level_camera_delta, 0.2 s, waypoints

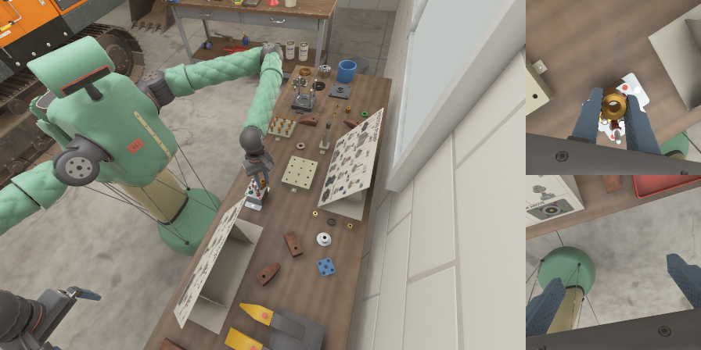R -500 624 19, 0 100 0, -42 0 -91, 110. L -66 807 507, 11 96 -24, -92 0 -39, 24. Base. Camera 984, -7 83 56, 100 8 0

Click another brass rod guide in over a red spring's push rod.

R500500500500500500500 L452508552501500501476 B500500500
